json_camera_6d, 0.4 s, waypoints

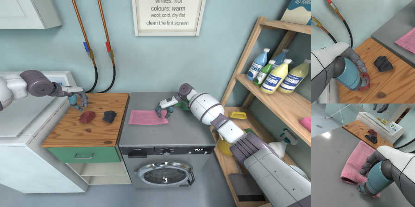R 58 89 891, -14 76 63, -99 -11 -9, 26, tips 21 34 153, 30 81 155, 6 80 154. L -430 17 709, 0 76 65, -17 64 -75, 14, tips 21 -41 153, 29 -76 155, 6 -76 155. Base. Head 0 40. Camera 1517, 0 -76 -64
{"right": {"position": [0.058, 0.089, 0.891], "rotation": [-0.001, 0.640, -0.769, -0.990, -0.111, -0.091], "gripper": 0.026, "thumb": [0.021, 0.034, 0.153], "index": [0.030, 0.081, 0.155], "middle": [0.006, 0.080, 0.154]}, "left": {"position": [-0.430, 0.017, 0.709], "rotation": [0.985, 0.109, -0.132, -0.171, 0.639, -0.750], "gripper": 0.014, "thumb": [0.021, -0.041, 0.153], "index": [0.029, -0.076, 0.155], "middle": [0.006, -0.076, 0.155]}, "base": [0.000, 0.000, 0.000], "head": [0.000, 0.700]}

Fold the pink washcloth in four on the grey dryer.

{"right": {"position": [0.050, 0.090, 0.892], "rotation": [0.000, 0.641, -0.767, -0.979, -0.157, -0.131], "gripper": 0.011, "thumb": [0.021, 0.041, 0.154], "index": [0.030, 0.072, 0.155], "middle": [0.006, 0.072, 0.154]}, "left": {"position": [-0.430, 0.017, 0.709], "rotation": [0.985, 0.109, -0.132, -0.171, 0.639, -0.750], "gripper": 0.014, "thumb": [0.021, -0.041, 0.153], "index": [0.030, -0.076, 0.154], "middle": [0.006, -0.076, 0.155]}, "base": [0.000, 0.000, 0.000], "head": [0.000, 0.700]}
